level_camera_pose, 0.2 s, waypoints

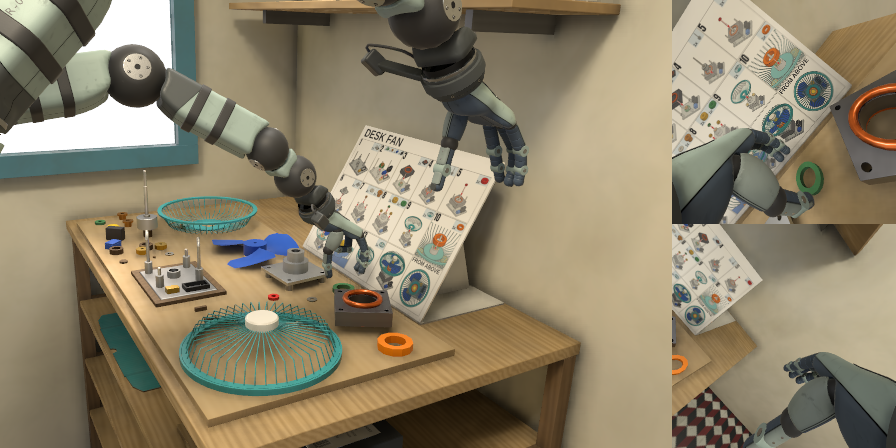R 159 158 702, 0 100 0, 86 0 52, 81, tips 13 -10 103, 18 89 104, 3 90 105, -11 90 102. L 31 414 1064, 0 100 0, -86 0 -52, 52, tips 13 -8 105, 20 -72 106, 5 -72 105, -9 -34 55. Base. Camera 469, 1 30 96, 100 -4 0
R540540426500600500586500552081t500500500i500500500m500500500r500500500 L508603516500600500414500448052t500500500i500500500m500500500r500500500 B500500500

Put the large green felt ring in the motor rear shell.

L508606516500600500414500448052
